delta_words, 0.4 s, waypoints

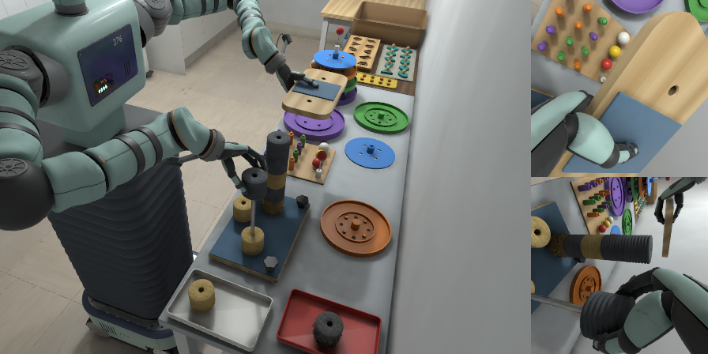R -5 539 587, 53 76 -36, 56 0 83, 48, tips 12 9 105, 18 69 106, 3 70 105. L 156 492 912, 88 0 -47, 0 -100 0, 15, tips 13 -26 104, 18 -53 105, 4 -53 105. Base. Camera 787, 3 67 74, 100 -4 0

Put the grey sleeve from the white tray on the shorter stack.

R down 82 near 1 close 15t502518498i500488499m500494499 L up 1 close 15t500486496i499511496m500507497 B500500500
